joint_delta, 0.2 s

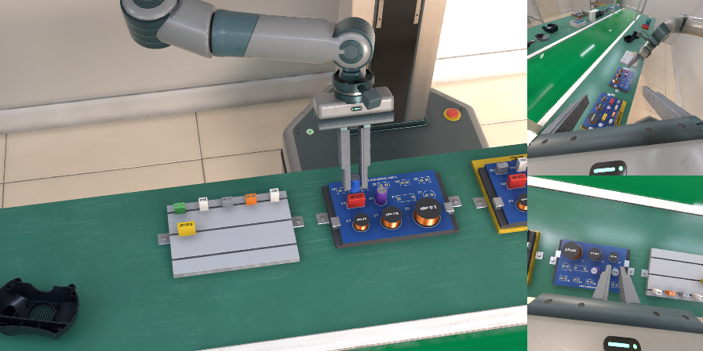R joints 70 54 -82 128 -125 85 74, 561 -252 94, 36 0 -93, 0 -100 0, 19. L joints 43 46 -14 119 -80 85 -1, 547 190 312, 19 -79 -58, -86 -42 29, 128. Torso joints 666. Base. Camera 1511 -536 1306, -63 8 -77, 15 99 -2

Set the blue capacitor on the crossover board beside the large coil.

R500400499497486560574481 L500500501500500500500500 B500500500
